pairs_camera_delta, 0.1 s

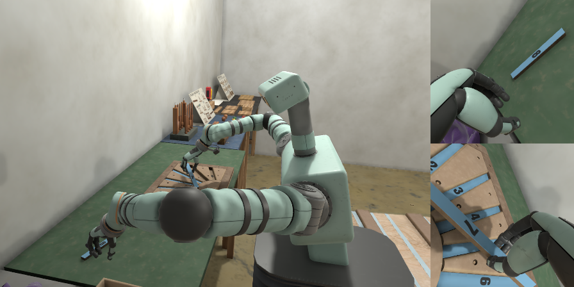R -114 124 1371, -7 90 43, -95 7 -30, 13, tips 13 27 104, 17 52 105, 3 53 105. L -309 307 839, -3 95 32, 92 15 -35, 26, tips 13 -21 104, 18 -59 105, 3 -59 105. Base. Camera 638, 4 -95 -32

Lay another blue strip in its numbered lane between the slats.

R: position x=+7 y=-18 z=+52 rotation rx=+1.6 ry=-3.8 rz=-1.0 grip=-13 thumb thumb_x=+1 thumb_y=+12 thumb_z=-4 index index_x=+0 index_y=-9 index_z=-3 middle middle_x=+0 middle_y=-4 middle_z=-1 | L: position x=+0 y=+0 z=+0 rotation rx=+0.1 ry=+0.0 rz=+0.0 thumb thumb_x=-1 thumb_y=+0 thumb_z=+0 index index_x=+0 index_y=+0 index_z=+0 middle middle_x=+0 middle_y=+0 middle_z=+0 | base forward=+0 left=+0 turn_left=+0.0
